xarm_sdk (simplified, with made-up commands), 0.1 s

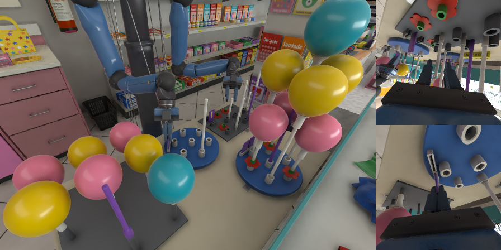R 539 -25 845, 47 -16 -87, 33 95 0, 6. L 400 362 876, 72 -42 -54, 50 86 -1, 30. Base. Camera 1042 -146 1314, -73 30 -62, 37 93 1
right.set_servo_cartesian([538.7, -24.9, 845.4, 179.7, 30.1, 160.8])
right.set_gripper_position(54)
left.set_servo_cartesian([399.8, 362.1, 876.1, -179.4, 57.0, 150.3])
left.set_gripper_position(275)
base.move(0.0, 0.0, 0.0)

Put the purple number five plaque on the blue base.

right.set_servo_cartesian([538.3, -25.4, 845.0, 179.7, 30.1, 160.8])
right.set_gripper_position(217)
left.set_servo_cartesian([412.6, 354.3, 866.0, -179.4, 57.0, 150.3])
base.move(0.2, -0.1, 0.0)
